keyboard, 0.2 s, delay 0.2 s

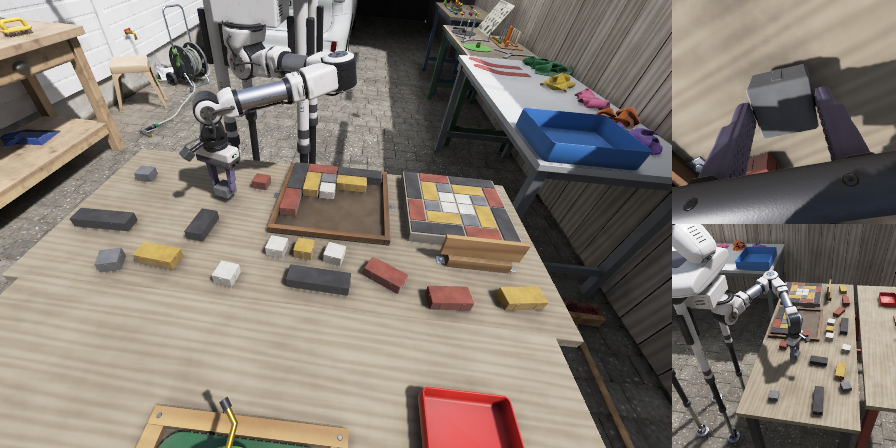R -295 548 751, 0 100 0, -92 0 39, 49. Base. Camera 1405, 4 68 74, 100 -6 0

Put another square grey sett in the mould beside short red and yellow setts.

> d25 r12 s1 e7 x10
